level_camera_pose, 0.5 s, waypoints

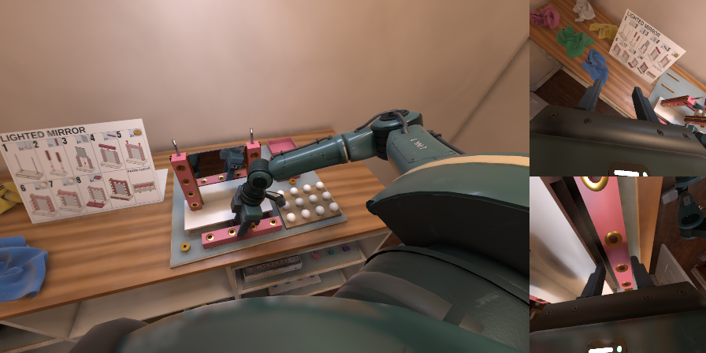R -77 548 352, -32 94 -10, 27 -1 -96, 45. L -470 118 115, -45 71 54, 77 0 64, 54. Base. Head -35 44. Camera 610, 0 69 72, 100 0 0
R481637338468594490527499404045 L383529279455571554577500564054 B500500500 E500500

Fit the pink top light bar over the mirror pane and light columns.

R481638337467594491527500404042 L382530279455571554577500564054
